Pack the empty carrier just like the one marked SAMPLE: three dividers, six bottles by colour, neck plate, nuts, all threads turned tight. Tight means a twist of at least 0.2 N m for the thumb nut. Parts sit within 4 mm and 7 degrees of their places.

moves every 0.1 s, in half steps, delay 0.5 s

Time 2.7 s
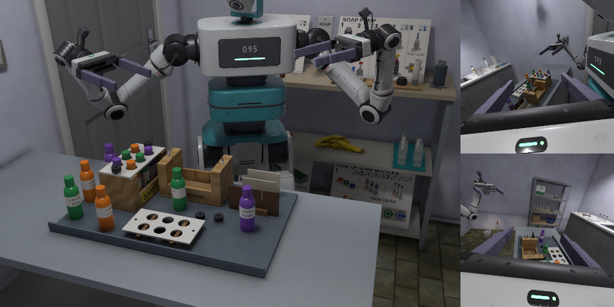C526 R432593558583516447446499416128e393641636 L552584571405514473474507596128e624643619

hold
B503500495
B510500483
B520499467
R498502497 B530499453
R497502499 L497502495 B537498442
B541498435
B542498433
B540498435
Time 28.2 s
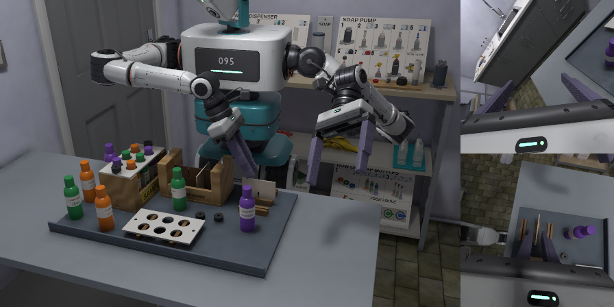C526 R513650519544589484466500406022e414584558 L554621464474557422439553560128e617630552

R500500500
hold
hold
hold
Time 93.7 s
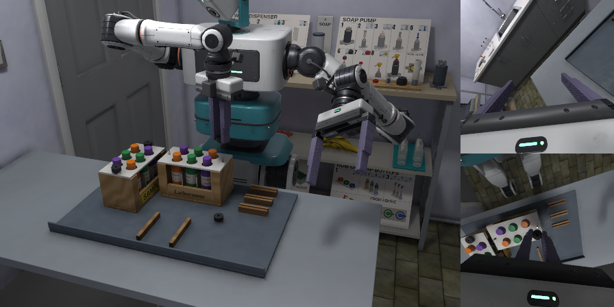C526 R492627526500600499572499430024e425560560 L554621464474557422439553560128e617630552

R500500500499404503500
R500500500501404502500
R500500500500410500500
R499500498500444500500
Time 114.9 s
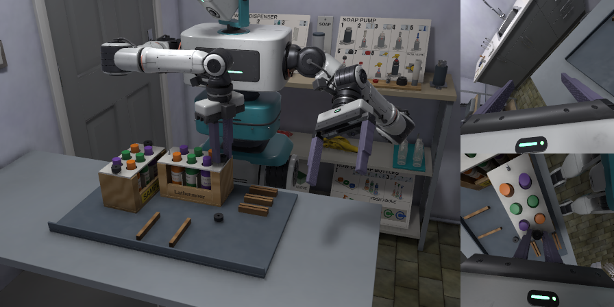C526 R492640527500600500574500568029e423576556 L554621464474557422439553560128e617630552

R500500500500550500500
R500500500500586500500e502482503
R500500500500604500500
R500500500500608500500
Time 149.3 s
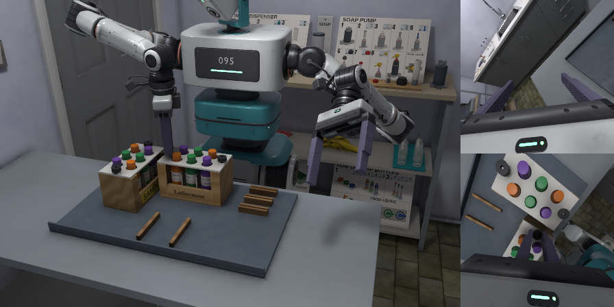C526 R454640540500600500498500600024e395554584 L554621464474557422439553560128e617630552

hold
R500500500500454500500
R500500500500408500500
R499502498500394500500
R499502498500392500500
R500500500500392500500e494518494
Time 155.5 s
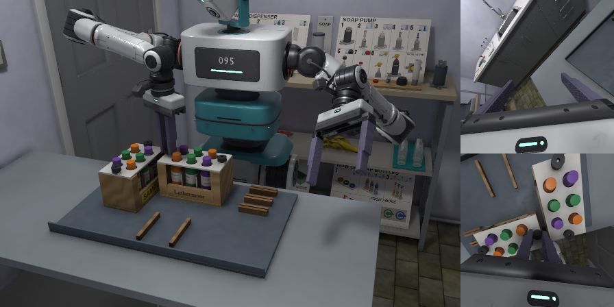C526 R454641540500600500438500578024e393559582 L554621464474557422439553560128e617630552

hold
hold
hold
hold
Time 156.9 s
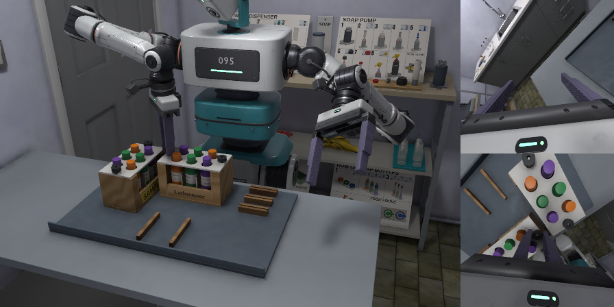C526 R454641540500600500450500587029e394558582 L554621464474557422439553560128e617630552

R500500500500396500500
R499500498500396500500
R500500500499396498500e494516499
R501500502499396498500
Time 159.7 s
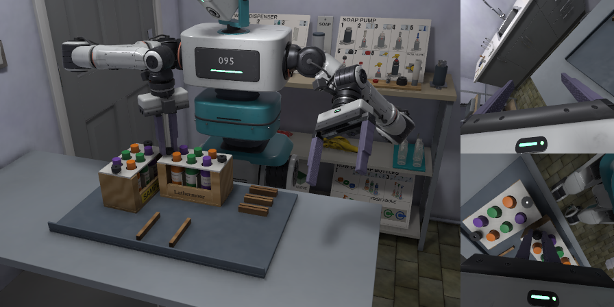C526 R454641540500600500588499547024e389580578 L554621464474557422439553560128e617630552

R500500500500602500500
R500500500502602499500e502484503
R500500500502602499500
R500500500502604499500
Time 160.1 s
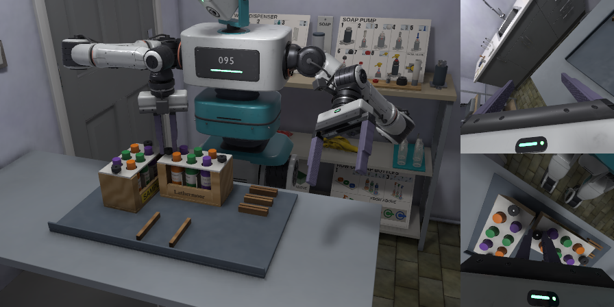C526 R454641540500600500600500494024e389578578 L554621464474557422439553560128e617630552

R500500500501604502500
R500500500501602502500e504482502
R500500500502602499500
R500500500502602499500
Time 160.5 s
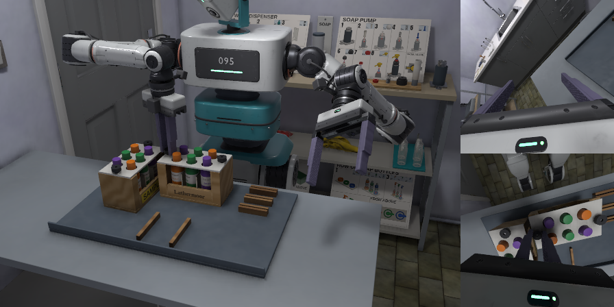C526 R454641540500600500567500425024e389574579 L554621464474557422439553560128e617630552

R500500500502602499500
R500500500502602499500e505480504
R500500500502604499500
R500500500502604499500
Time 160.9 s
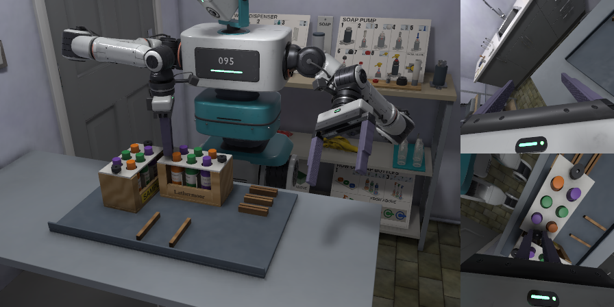C526 R454641540500600500494500400024e390571580 L554621464474557422439553560128e617630552

R500500500502602499500
R500500500502602499500e507480503
R500500500502596499500
R500500500500560500500
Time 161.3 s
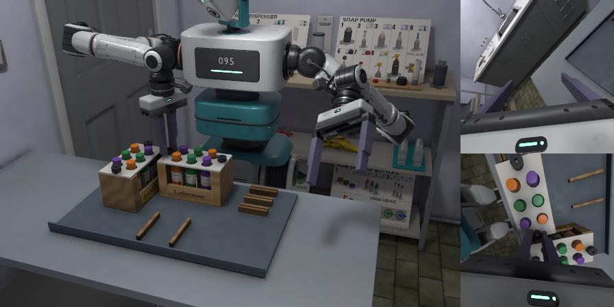C526 R454641540500600500425500434024e390568581 L554621464474557422439553560128e617630552

R500500500500520500500
hold
hold
R500500500500532500500
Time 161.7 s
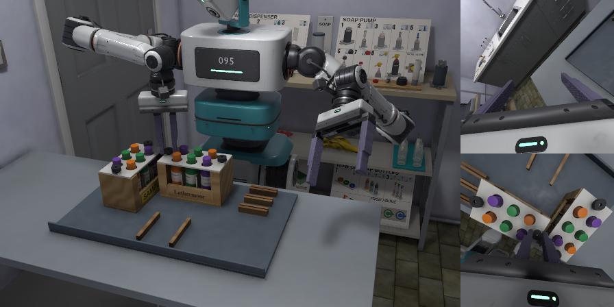C526 R454641540500600500400500506024e392564581 L554621464474557422439553560128e618630552

R500500500500558500500
R500500500500542500500
R500500500500516500500
hold
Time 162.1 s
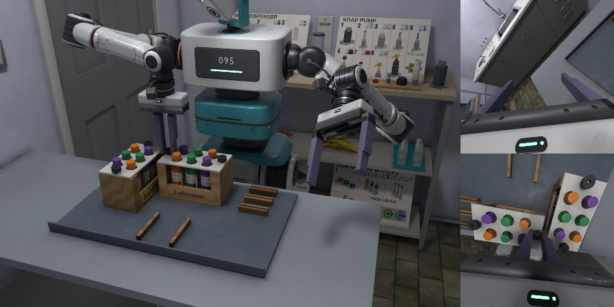C526 R454641540500600500405500532023e392563581 L554621464474557422439553560128e617630552

hold
R500500500500504500510
R500500500500504500507
hold
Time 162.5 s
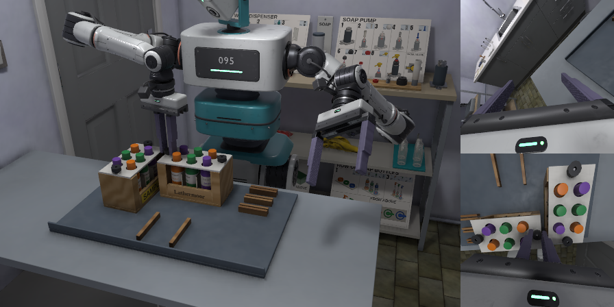C526 R454641540500600500417500555023e392561582 L554621464474557422439553560128e617630552

hold
hold
hold
hold
hold
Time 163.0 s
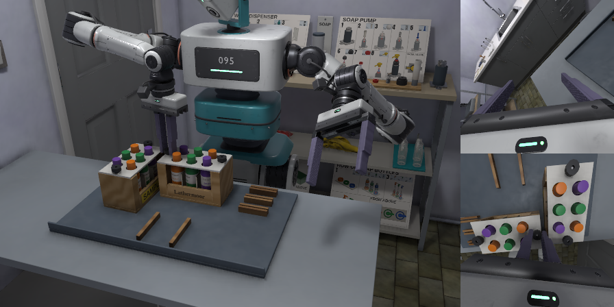C526 R454641540500600500418500557027e392561582 L554621464474557422439553560128e617630552

R500480500
R497458499
R484452489487498501500
R467456478472496501500e475482551
R453466470468496501500
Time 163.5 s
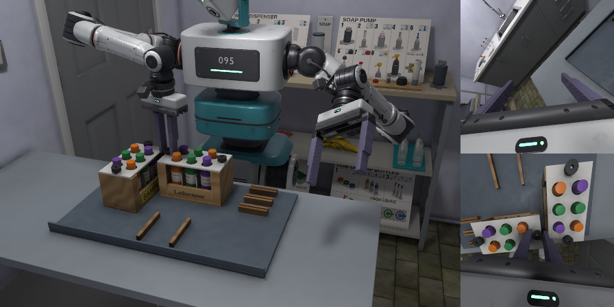C526 R454641540500600500418500558030e392561582 L554621464474557422439553560128e617630552

R444478467466498502500
R443482465466498502500
R443482465466498502500
R443480465466498502500
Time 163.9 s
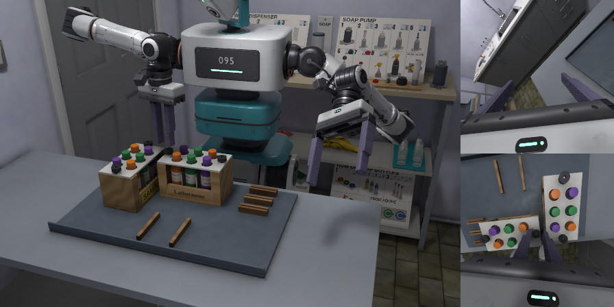C526 R452633538500600493418504557030e391559585 L554621463474557422439553560128e617630552

R441480466466496502500
R441478466466496502500
R442480468468498501500
R445482468468498501500
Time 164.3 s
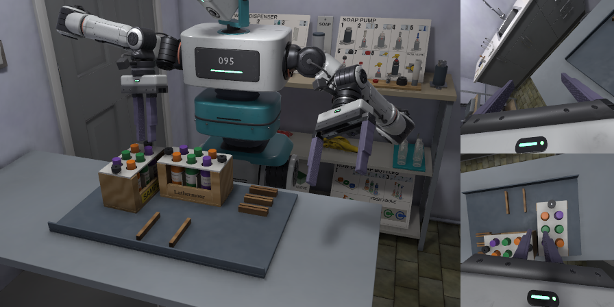C526 R439627531499594467417517552030e383560599 L554621464474557422439553560128e617630552

R451486471469498503500
R466500479473500503500
R481514488482500502500
R492512495
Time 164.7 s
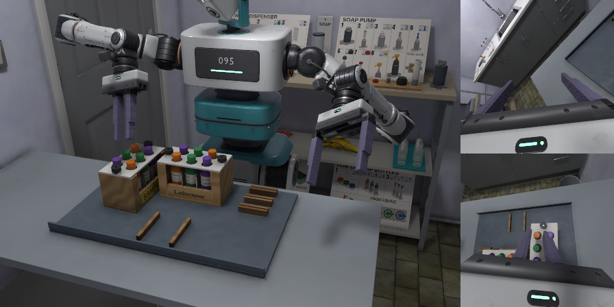C526 R428623524499584446415528545030e375568613 L554621464474557422439553560128e617630552

hold
R500500500500500500500
R500500500
hold
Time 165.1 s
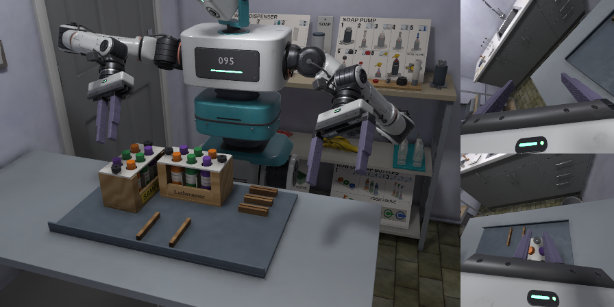C526 R417621518499569427414536536030e371577625 L554621464474557422439553560128e617630552

hold
hold
hold
hold
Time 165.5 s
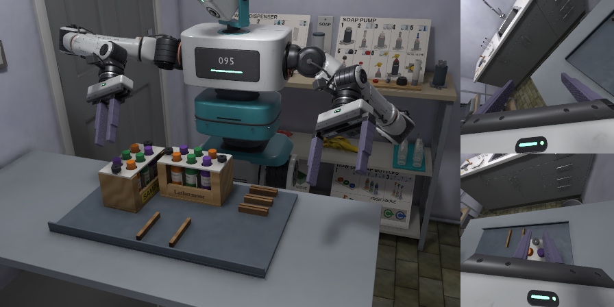C526 R416622518499567426414537535030e371579626 L554621464474557422439553560128e617630552

hold
hold
hold
hold
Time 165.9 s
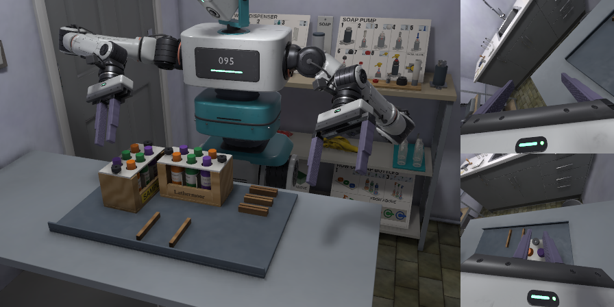C526 R417622518499567426414537535030e371579626 L554621464474557422439553560128e617630552

done
